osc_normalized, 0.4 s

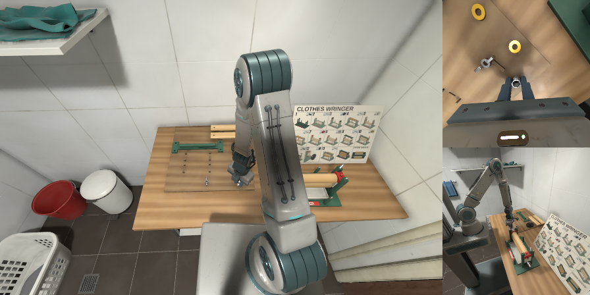R 391 77 804, 1 0 -100, -64 -77 -1, 20. Base. Camera -1 152 1567, 62 1 -78, 2 -100 0

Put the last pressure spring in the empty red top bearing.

[0.000, -0.002, 0.108, -0.001, 0.000, 0.008, 1.00, 0.000, 0.000, 0.000]
